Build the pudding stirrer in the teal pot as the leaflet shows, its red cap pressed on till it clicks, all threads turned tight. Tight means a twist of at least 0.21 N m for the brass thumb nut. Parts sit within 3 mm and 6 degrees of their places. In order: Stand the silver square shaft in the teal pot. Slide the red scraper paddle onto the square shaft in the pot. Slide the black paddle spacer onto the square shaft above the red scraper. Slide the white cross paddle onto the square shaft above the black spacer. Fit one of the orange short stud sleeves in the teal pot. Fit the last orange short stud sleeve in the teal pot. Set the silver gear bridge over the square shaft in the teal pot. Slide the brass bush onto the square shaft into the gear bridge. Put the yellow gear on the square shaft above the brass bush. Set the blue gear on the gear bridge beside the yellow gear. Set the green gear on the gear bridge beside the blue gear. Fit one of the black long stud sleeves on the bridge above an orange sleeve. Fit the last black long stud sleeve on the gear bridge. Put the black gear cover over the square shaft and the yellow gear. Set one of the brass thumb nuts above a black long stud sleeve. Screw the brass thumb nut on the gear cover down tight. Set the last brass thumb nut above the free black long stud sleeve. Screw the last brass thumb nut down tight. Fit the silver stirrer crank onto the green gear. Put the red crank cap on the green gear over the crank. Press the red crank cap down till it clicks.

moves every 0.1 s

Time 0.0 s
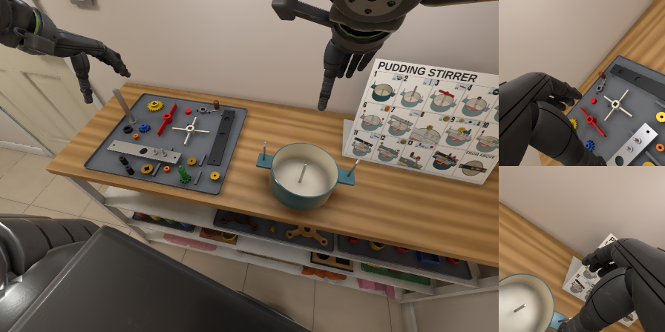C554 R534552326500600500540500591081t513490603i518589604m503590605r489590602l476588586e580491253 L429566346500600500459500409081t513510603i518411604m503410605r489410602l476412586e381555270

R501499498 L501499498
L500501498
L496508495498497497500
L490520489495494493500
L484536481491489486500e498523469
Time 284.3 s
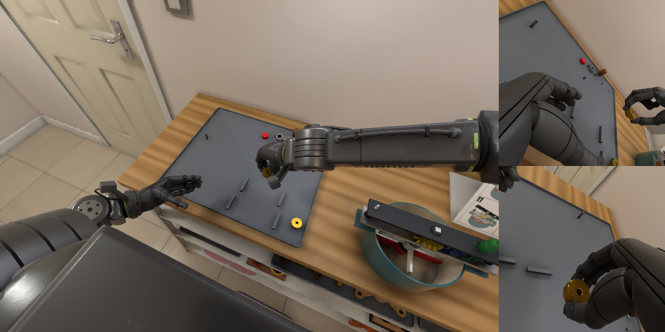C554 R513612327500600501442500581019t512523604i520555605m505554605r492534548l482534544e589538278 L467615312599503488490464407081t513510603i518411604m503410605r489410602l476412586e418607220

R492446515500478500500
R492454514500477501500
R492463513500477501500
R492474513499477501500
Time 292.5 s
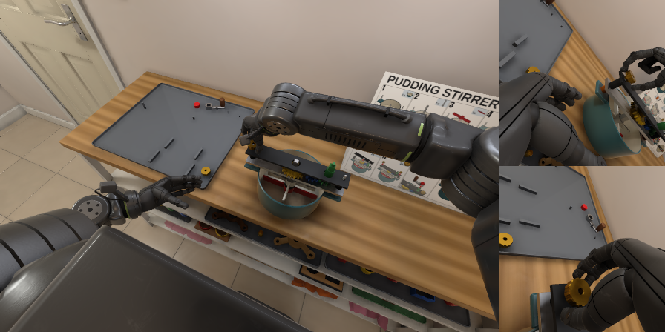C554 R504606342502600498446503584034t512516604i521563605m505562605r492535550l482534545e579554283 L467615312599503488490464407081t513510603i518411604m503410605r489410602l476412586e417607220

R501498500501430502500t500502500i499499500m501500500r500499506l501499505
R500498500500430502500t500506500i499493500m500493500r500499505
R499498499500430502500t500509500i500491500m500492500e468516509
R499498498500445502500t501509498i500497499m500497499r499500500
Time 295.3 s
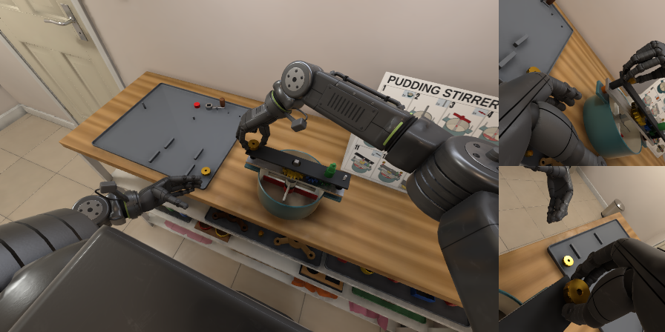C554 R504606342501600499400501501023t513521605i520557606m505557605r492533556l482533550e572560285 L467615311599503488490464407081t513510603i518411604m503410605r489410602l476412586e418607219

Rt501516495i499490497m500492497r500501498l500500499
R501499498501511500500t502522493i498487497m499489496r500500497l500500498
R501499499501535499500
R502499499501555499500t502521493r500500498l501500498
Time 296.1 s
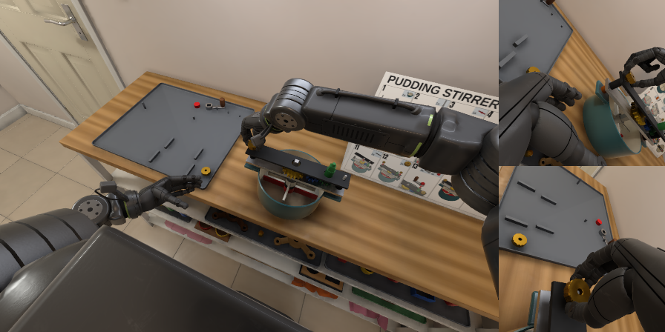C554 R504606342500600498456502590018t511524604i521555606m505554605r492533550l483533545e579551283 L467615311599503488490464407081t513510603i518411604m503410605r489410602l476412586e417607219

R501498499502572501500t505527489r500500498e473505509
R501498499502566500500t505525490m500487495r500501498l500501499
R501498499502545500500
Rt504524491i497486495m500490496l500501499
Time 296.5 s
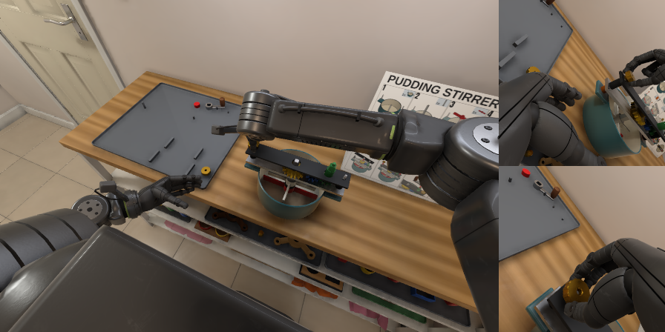C554 R505606342499600500514500599019t511523604i521554606m505554605r492534548l482534544e571553286 L467614311599503488490464407081t513510603i518411604m503410605r489410602l476412586e418607219

R501498499501507499500t504522492r499501499
Rt504521493i497488496m500492496l500501499
Rt503514496i498491497m500495498
Rt502509498i499494499m500497499
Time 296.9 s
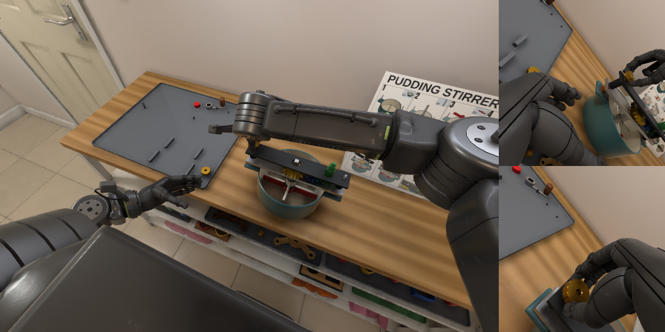C554 R504606342500600500515500599020t512522604i521554606m505554605r491535548l482535543e570553286 L467614311599503488490464407081t513510603i518411604m503410605r489410602l476412586e417607219

R500498499500499500500t500503500i500498500m500499500
R500498499499491500500t499500500i500501500m500501500l500499500
R500498498499470501500t500500499i500501500m500501500
R500499498499449501500t500499499i500502499m500502499e532500490
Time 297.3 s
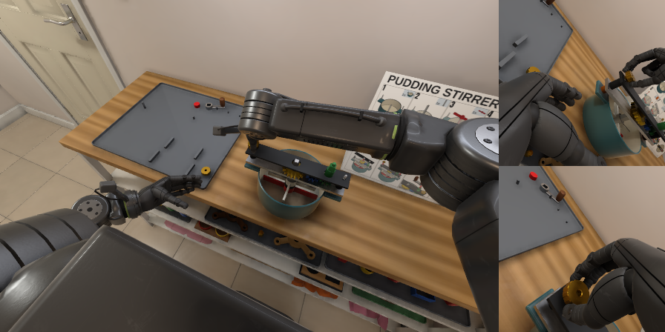C554 R504606342500600499496501600023t512520604i521556606m505556605r491535548l482534543e572553285 L467614311599503488490464407081t513510603i518411604m503410605r489410602l476412586e418607219

R501499498500435501500t500498500i500502500m500502500
R500499498501430501500t500495500i500507499m500507500r500500501l501500501
R500499499501430501500t500495500i499507500m500508500r501498503l501499503
R500499500501431501500t501505500i499494500m500497500r500499508l501499507
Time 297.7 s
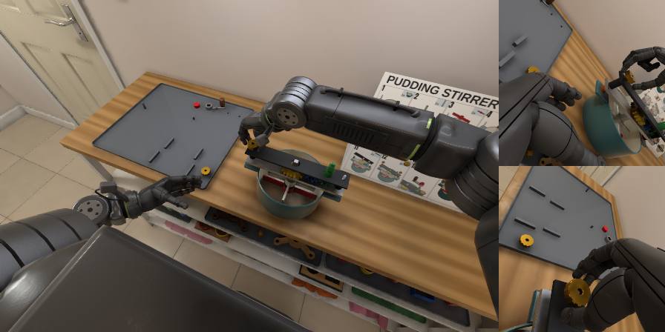C554 R504606342502600498424502565034t512516604i521563605m505563605r492534550l482533545e580555283 L467615312599503488490464407081t513510603i518411604m503410605r489410602l476412586e417607220

R500499500500431502500t501506500i499495500m500495500l500499506
R499499498500434503500t501506500i499493500m500493500e466512510
R499499497500452503500t500505500i500498499m500495500r500500501
R499498498501474502500t500500499m500497500
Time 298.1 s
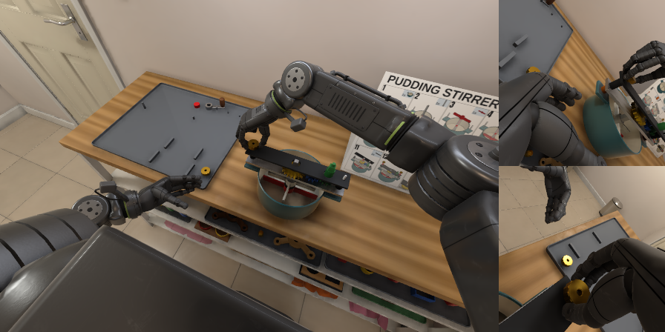C554 R504606342500600499400500502023t513521605i520557605m505556606r491534556l482532550e572560284 L467615311599503488490464407081t513510603i518411604m503410605r489410602l476412586e417607219

R500498498501492500500t501512497i499493498m500496498r500500499l500500499
R501498498501505500500t502523492i498489497m500492496r500500497l501500498
R501499498500528499500t503530488i498486495m500488494
R501499499500550499500r500500498l501501498
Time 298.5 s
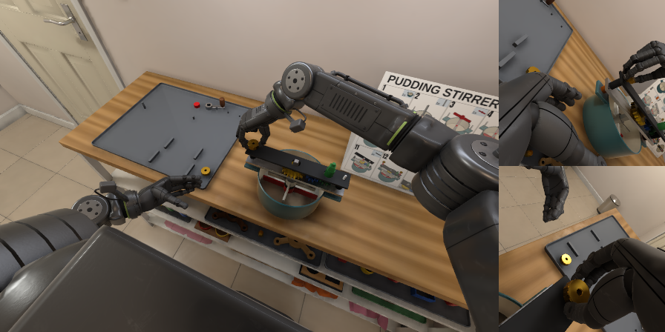C554 R504606342501600499401501517019t512523604i520555605m505554605r492534553l482533548e573559284 L467614311599503488490464407081t513510603i518411604m503410605r489410602l476412586e417607219

R501498498500563500500i498485495r500500498l501500498
R501499498501566501500m499488495r500500498e520481494 Le500500500
R500499498501567501500r500500498l500500498e504493499
R500498499501570501500
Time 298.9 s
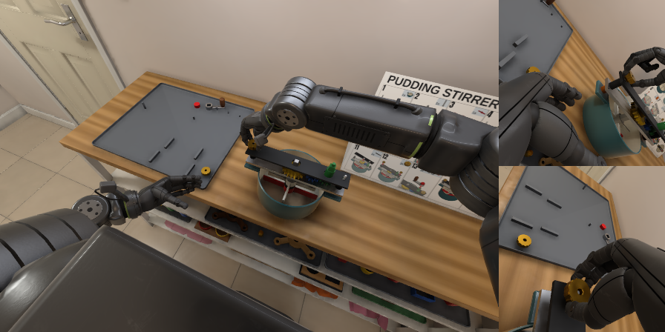C554 R504606342501600498442502581019t511524604i520555605m504555605r492534551l482533546e581553283 L467615311599503488490464407081t513510603i518411604m503410605r489410602l476412586e417607219

R500498499501572500500r500500498l500500498
R501498499502570500500t505522492i498487496m500490496l500500499e463497512
R501498499502551500500t502509498i499495499m500496499r500501500
R501498499502524499500t499500500i500501500m500501500r500500501l500500501e483494505
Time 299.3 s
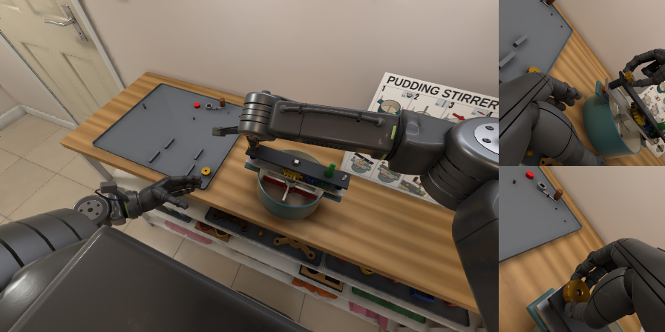C554 R504607342499600499511501599020t511523604i521556605m504555605r492534550l482533545e572553285 L467615312599503488490464407081t513510603i518411604m503410605r489410602l476412586e418607220

R501499499500487499500t500499500m500501500
R501499499500457499500t500499500i500502500m500502500e526507492
R501499499500438500500t501499500i500503500m500502500
R501499498500430501500t500495500i500505500m500505500r500500501
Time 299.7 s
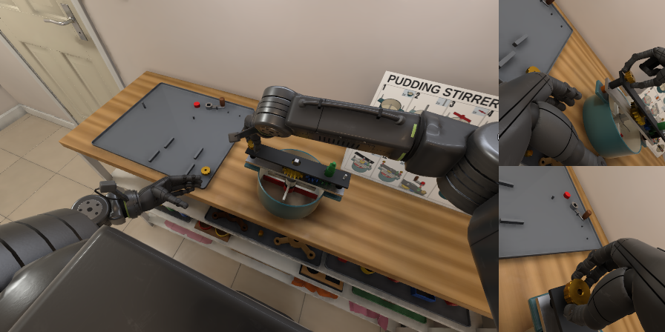C554 R504606342500600498463502593025t511521604i521559605m504558605r492534550l482533546e577553284 L467614312599503488490464407081t513510603i518411604m503410605r489410602l476412586e417606220

R501498499500429501500t501494500i500505500m501507500r500500502l500500501
R500498500501430501500t502502500i499498500m502499500r500500505l500500504
R500498500501431502500t502506500i499495500m501495500
R499499499500431502500m500493500e466516509
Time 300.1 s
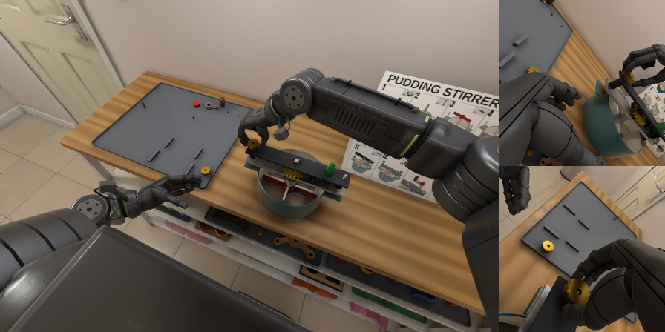C554 R504605342502600499407502536024t513521604i520558605m505558605r492533555l482533549e579559283 L467614312599503488490464407081t513510603i518411604m503410605r489410602l476412586e417607220

R499499498500447503500t500504500i500495500m500495500
R499498498501468502500t500501500i500499500m500499500e477497507
Rt501513496i499494498m500495497r500500499l501500499
R501499498501499500500t502525492i499490497m500491496r500500497l501500498
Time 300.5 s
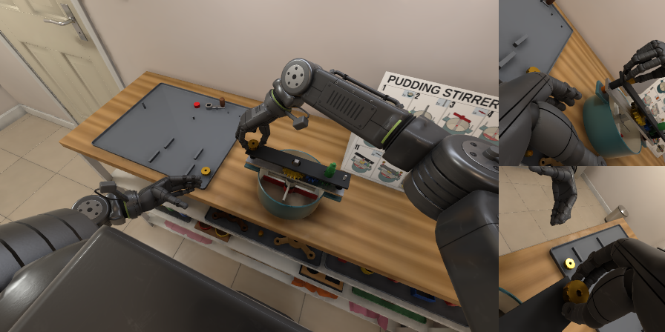C554 R504606342500600499400500499021t513522604i520556605m505555605r492534555l482533549e571560285 L467615311599503488490464407081t513510603i518411604m503410605r489410602l476412586e417607219

R501499498500521500500t501521493i499492498m500492497
R501499499500544499500t502523492i499490497m500491497r500500497l501500498e530492492
R500499498500561500500t502522492l500500498
R500499498501565500500m499490496r500500498e522478494
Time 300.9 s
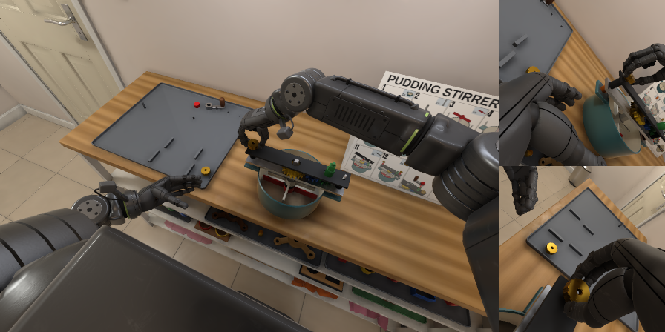C554 R504606342502600499412502548020t512524604i521556605m505556605r492533552l482533546e578557283 L467614312599503488490464407081t513510603i518411604m503410605r489410602l476412586e417607220

R500499498501567501500t503524490i498488496m499489495r500500498l500500498
R500499499500569501500t504526489i497487496m499487495r500500498
R500499499501571501500r500500498l500501498
R500498500501573501500t505525490i498487496m500488495
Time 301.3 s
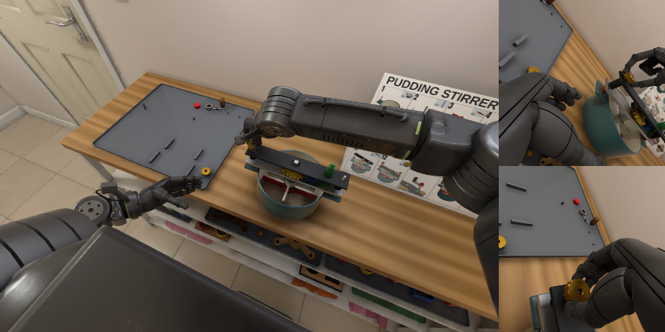C554 R504607342500600498474502597019t512524604i520556605m504555605r492533549l482533544e578552284 L467615312599503488490464407081t513510603i518411604m503410605r489410602l476412586e418607220

R501498500502558500500t502512496i500494498m501494498
Rt499500500i501500500m500501500r500500501l500499501
R501499499501498499500t499500500i500501500
R501499499500465499500t500500499i500502500m500502500
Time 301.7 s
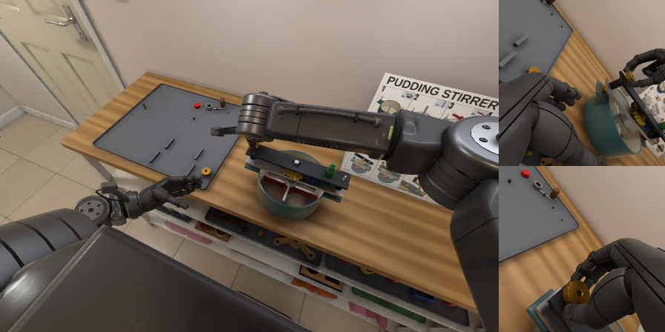C554 R504607342499600500505500600023t511521604i520557605m504556605r492533550l482533545e571553286 L467615312599503488490464407081t513510603i518411604m503410605r489410602l476412586e418607220

R501500498499443500500t501500499i500503500m500503500
R501499498499432500500t500498500i500504500m500504500
R501499499500430501500t500494500i500505500m500506500r500500502l500500501
R500498500501430501500m501504500r500500503
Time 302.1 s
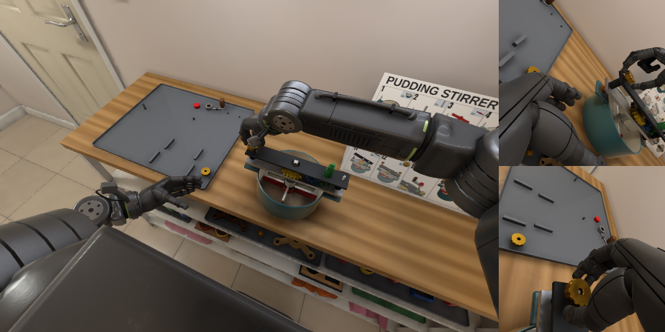C554 R504607341502600498433503574032t511518604i521562605m504562605r492533551l482533545e580554283 L467615312599503488490464407081t513510603i518411604m503410605r489410602l476412586e417607220

R500498500501431502500t501504500i499496500m501496500r500501505l500500505
R500498500500430502500t501505500i499491500m501490500
R500499498500441503500i500493500m500493500e466513510
R499499498500461503500t501503500i500498500m500495500
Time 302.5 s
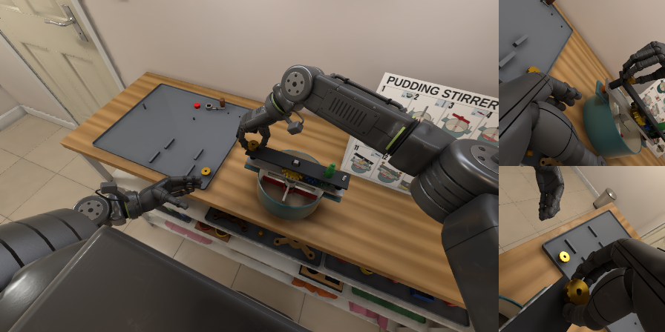C554 R504607342501600499400501508023t512521604i520556605m505556605r492534555l482533550e573561284 L467615311599503488490464407081t513510603i518411604m503410605r489410602l476412586e418606219

Ri500498499m500498499
R501498497501496500500t501514496i499493498m500494497r500500498l501500498
R501499498501514499500t502525491i498488496m500490495
R501499498501537499500t501520494i499491498m500491497r500500497
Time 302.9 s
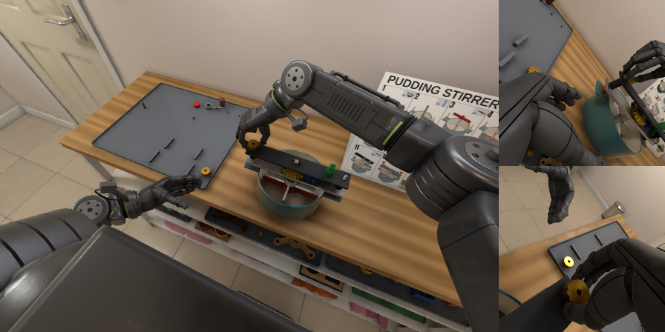C554 R504606342501600499400501508020t512523604i520555605m506555605r492534554l482533548e571560285 L467615311599503488490464407081t513510603i518411604m503410605r489410602l476412586e418607219

R501498499500556499500t502521493i499489497m499490496l501500498
R501498498500565500500t503522492m499489495r499500498
R500499498500567501500t504525490i497486495m499487494r499500498l500500498e513480497 Le500501501
R500499498501568501500r500500498l500500498
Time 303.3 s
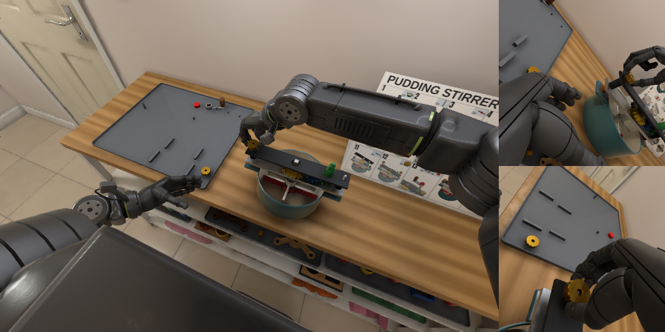C554 R504606342501600497432503574019t511524604i520555605m504555605r491534551l483533546e580553283 L467615311599503488490464407081t513510603i518411604m503410605r489410602l476412586e417607219

R500498499502571501500r500500498
R501498499502572500500r500500498l500500498e469492511
R501498499502564500500
R501498499502542499500
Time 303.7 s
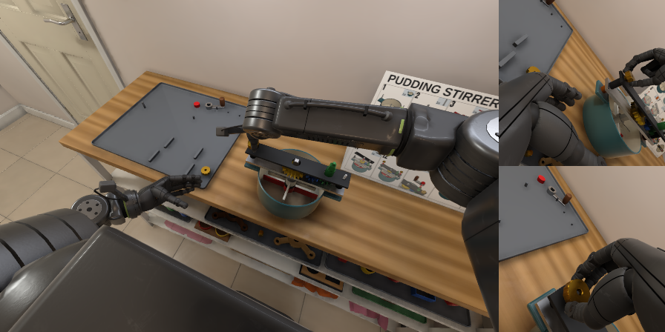C554 R504606342499600499510501599019t511524604i520555605m504554604r492534549l482533544e571550286 L467614311599503488490464407081t513510603i518411604m503410605r489410602l476412586e418607219

Rr500501498l500501499
R501498499
hold
hold
Rt502516495i499491497m500493497r500501500l500501500
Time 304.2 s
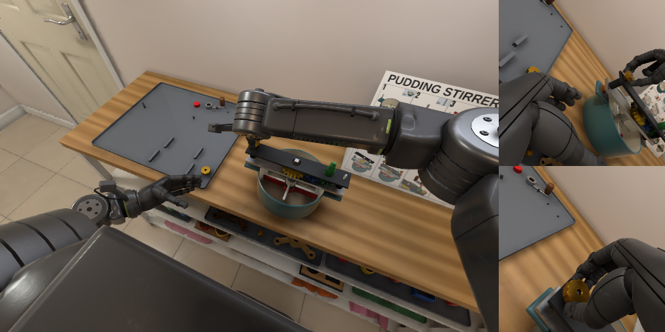C554 R504606342500600499515501599019t512523604i520555605m504554604r492535547l482534543e569550286 L467614311599503488490464407081t513510603i518411604m503410605r489410602l476412586e417607220

R501498499500495500500t500503500i500499500m500499500r500500501l500500501
R500498499500475501500t500499500i500501500m500501500r500499500l500499500
R500499499500452501500t500499500i500502500m500502500l500499500e530511491
R501499498500436501500t500499500i500502500m500502500r500500499
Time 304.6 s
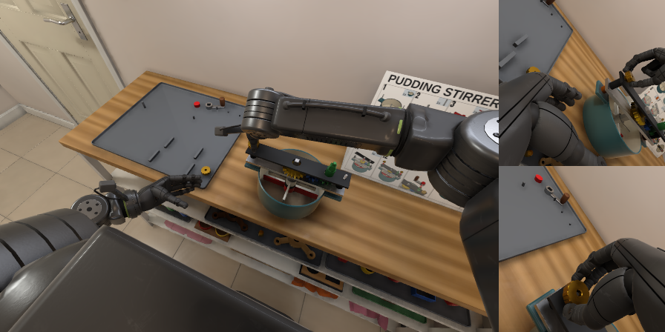C554 R504606342500600498491502600023t512521604i520557605m504556605r492534548l482533543e574551285 L467614311599503488490464407081t513510603i518411604m503410605r489410602l476412586e418607219

R501499498500430501500t500498500i500502500m500502500
R501499499501430501500t500494500i500506500m500506500r500500502l501500501
R500499500501431501500t501503500i500498500m501501500r500499508l501500507
R500498500501431502500t501505500i500495500m501500500
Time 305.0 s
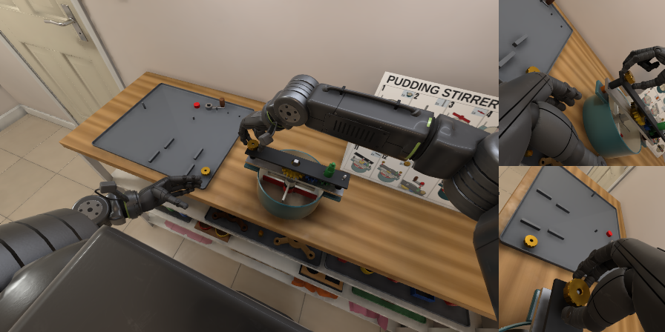C554 R504606342502600498421503561030t512518604i520561605m504561605r492534550l482533546e580557283 L467615312599503488490464407081t513510603i518411604m503410605r489410602l476412586e417607220

R499499499500432502500i500495500m501500500e466515509
R499499498501448503500t500502500i500499500l500500501
R499498498501470502500t500510498i499496499m500495499
Rt502520494i499490497m500490497r500500498l500500498
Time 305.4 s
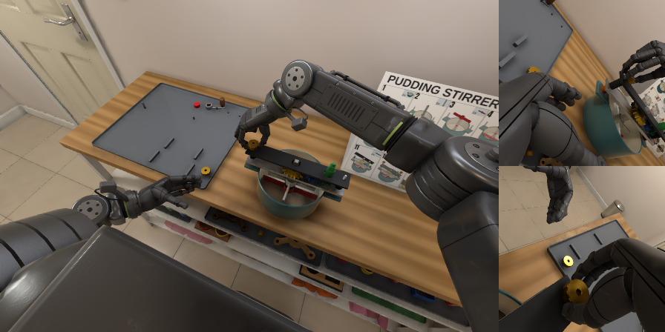C554 R504606342500600499400500501024t513522605i520557605m505559605r492533555l482533550e571561285 L467615311599503488490464407081t513510603i518411604m503410605r489410602l476412586e418607219

R500499498500501500500t503529488i498486495m500486495
R500499498500523499500m500490496r500500497l501500498
R500499498500546499500t502526490i498486496l501500498
R500498498501562499500t503524491i499487496m499491497r500500498
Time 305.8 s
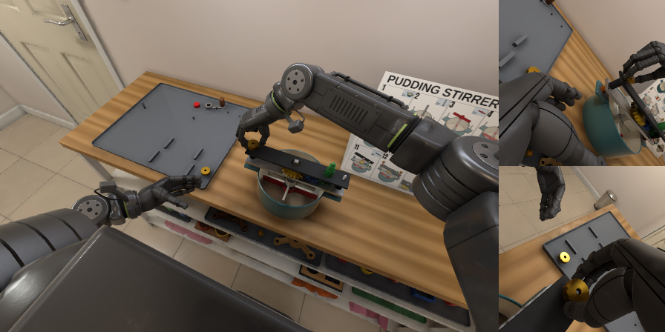C554 R504606342502600499402502522019t512524604i520556605m505555604r492533552l483533547e575559284 L467614311599503488490464407081t513510603i518411604m503410605r489410602l476412586e417607219

R500499498501566501500t503526490i498486496m499490497r500500498l500500498
R500499498501567501500t504528488i498485495m499489496r500500498l500500498e507475499 Le500500500
R500499499500569502500t505528488r500500498
R500499499501571501500r500500498l500500498
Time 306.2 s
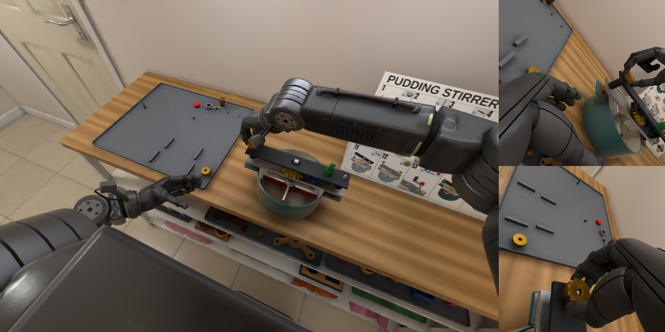C554 R504606342501600498447502585019t511524604i521556605m504555604r492533550l482533545e580551283 L467615312599503488490464407081t513510603i518411604m503410605r489410602l476412586e417607220

R500498500501572501500t505525490i498486496m500490496
R500498500501556500500t502512497i499494499m500496499l500501500
R500498500501531500500t499500500i499500500m500501500r500500501l500500501
R501499500500495499500t500499500i500502500
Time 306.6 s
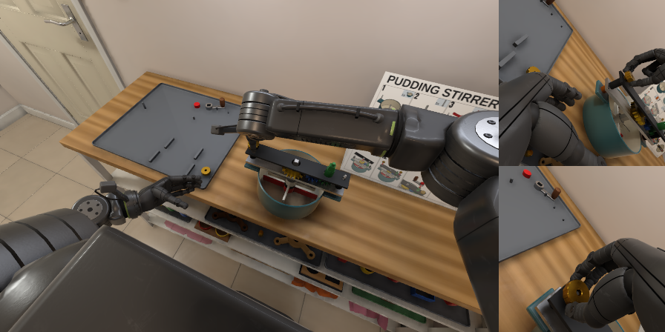C554 R504606342499600499512501599022t509522605i520556605m504556605r492533549l482533545e571551286 L467615312599503488490464407081t513510603i518411604m503410605r489410602l476412586e418607220

R501499499500462500500i500503500m500502500
R501500498500441500500t502500500i500503500m500503500
R501499498500431500500t501498499i500504500m500504500
R501499499500430501500t501493499i500505500m500507500r500500502l500500501
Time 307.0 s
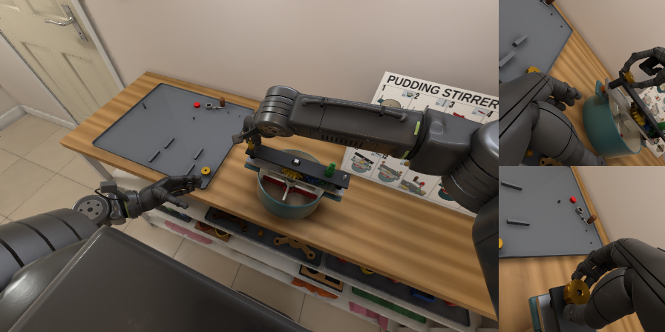C554 R504606342501600498457502590026t511521604i521559605m504559605r492533550l482533545e579552283 L467615312599503488490464407081t513510603i518411604m503410605r489410602l476412586e417607220

R501498500500431501500t501497500i499501500m501502501r500501505l500500505
R500498500501431502500t501504501i499495500m501496501r499501505
R500499499500430502500t501505500m501490500
R499499498500442503500t501505500i500495500m500495500l500500501e466511509
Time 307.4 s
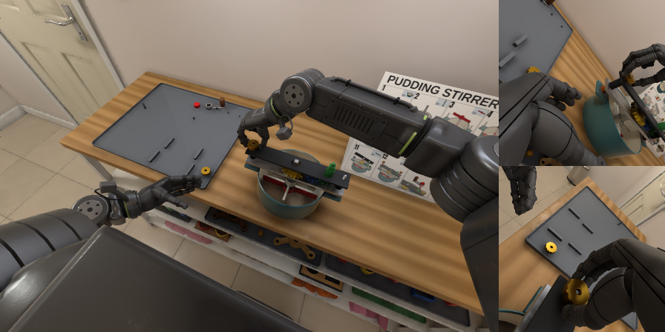C554 R504606342502600499405503530025t512520605i520558606m505557606r491534555l482533550e576560283 L467615312599503488490464407081t513510603i518411604m503410605r489410602l476412586e417607220

R499499497500463503500t500505500i500499500m500495500r500500501
Rt500506499i500497499m500497499
R501499498501497500500t501518495i499492498m500492497r500500498l500500498
R501499499500516499500t503528489i498487496m500488494l501500498
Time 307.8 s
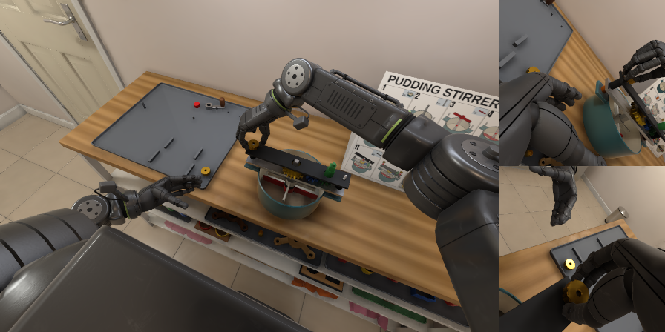C554 R504606342500600499400500498021t513522605i520555605m505555606r491534555l482533550e570560285 L467614311599503488490464407081t513510603i518411604m503410605r489410602l476412586e417607219

R501499499500540499500t503529488i498487495m500487493
R501499499500558499500t504529488i498485495m499485493r500500498l501500498
R501499498501565500500r500500498
R500499498501567501500r500500498l500500498e512480497 Le500500502
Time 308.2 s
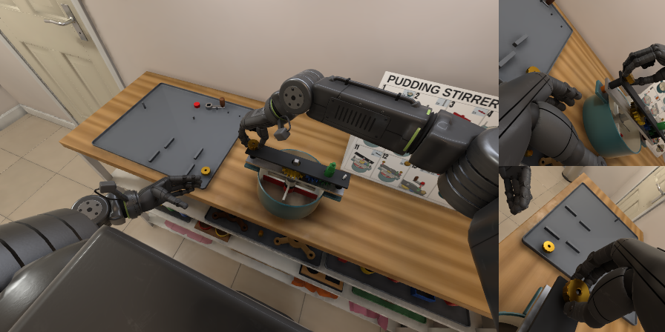C554 R504606342502600499415503552019t512524604i520555605m505554605r492534552l483533547e579554283 L467614312599503488490464407081t513510603i518411604m503410605r489410602l476412586e417607220

R500499498501568501500m500486494r500500498l500500498
R500498499501571501500
R500498499501573500500r500500498l500501498e469505510
R500498499502562500500t502516495i499491498m499492497r500500499l500500499
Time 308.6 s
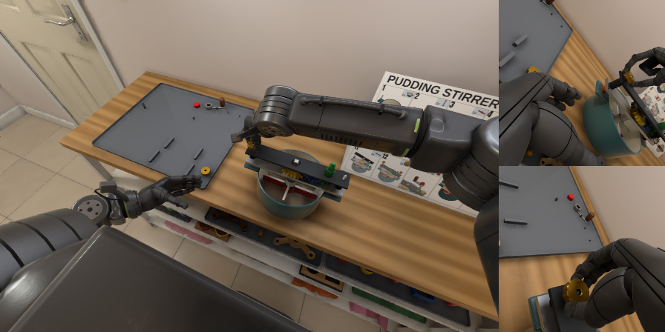C554 R504606342500600498481502598019t512523604i520555605m506554605r492534550l482534545e576551284 L467614311599503488490464407081t513510603i518411604m503410605r489410602l476412586e417607219

R500498499502538500500t500502500i500499500m499499500r500500501l500500501
R501498499501506500500t500499500i500501500m500501500
R501499499500471499500i499502500m500501500
R501500498499446499500t501500500i500503500m500502500e529501491
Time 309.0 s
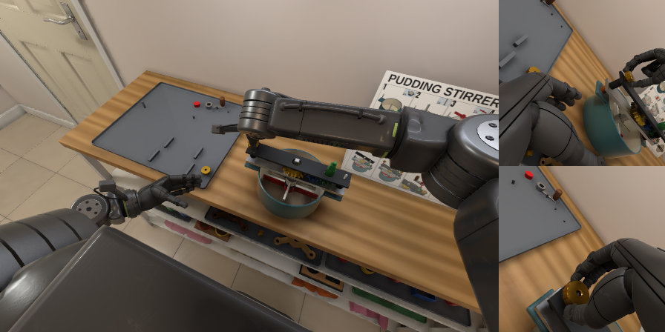C554 R504605342499600499501501600023t511521605i520556605m505556606r492534551l482533546e573552285 L467614311599503488490464407081t513510603i518411604m503410605r489410602l476412586e418606219

R501499498500433500500t501499500i500503500m500503500
R500499498500430501500t501493500i500508500m500507500r500500502l500500501
R500498499501430502500t501494500i500506500m500507499r500500503
R500498500501431502500t501507500i499494500m500495500r500500504l501499504
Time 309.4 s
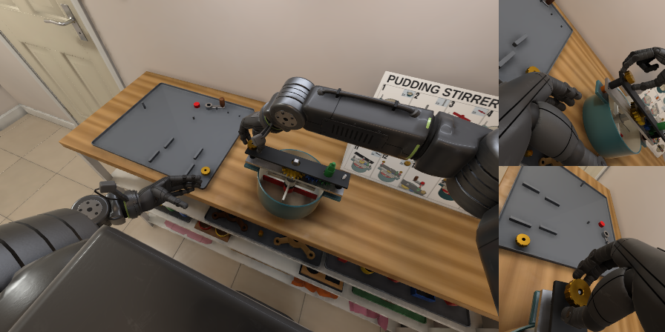C554 R504606341502600498429503570035t512516605i520564605m505563605r492534553l482533547e580555283 L467614312599503488490464407081t513510603i518411604m503410605r489410602l476412586e417607220

R500499500501430502500t501507500m500494500
R500499499500437502500t500507500i500494500m500493500e465511509
R499499498500457502500t500501500i500499500m500494500
Rt500511497i499495498m500496498
